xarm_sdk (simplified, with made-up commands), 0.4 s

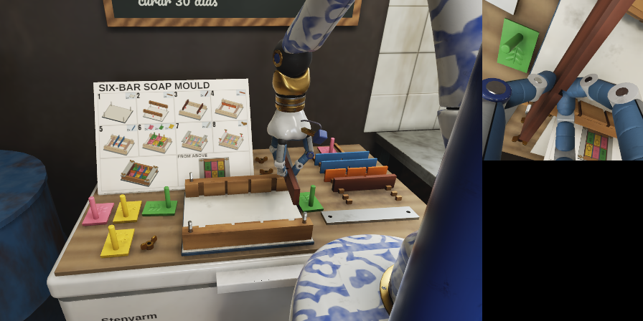R 428 118 983, 0 -3 -100, 7 100 -3, 6, tips 0 -15 145, 5 7 142, -5 7 142. Base. Camera -184 301 1336, 88 -11 -46, -12 -99 1
arm.set_servo_cartesian([428.2, 117.8, 983.1, -178.1, 0.3, 176.2])
arm.set_gripper_position(33)
arm.move_thumb(0.0, -14.8, 145.3)
arm.move_index(5.4, 7.1, 141.9)
arm.move_middle(-5.1, 7.0, 141.9)
base.move(0.0, 0.0, 0.0)

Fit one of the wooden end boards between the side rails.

arm.set_servo_cartesian([426.6, 129.5, 961.0, -178.1, 0.2, 180.1])
arm.set_gripper_position(134)
arm.move_thumb(0.0, 14.2, 125.6)
arm.move_index(-18.6, -11.1, 118.8)
arm.move_middle(19.6, -11.2, 118.8)
base.move(-0.1, 0.1, 0.0)
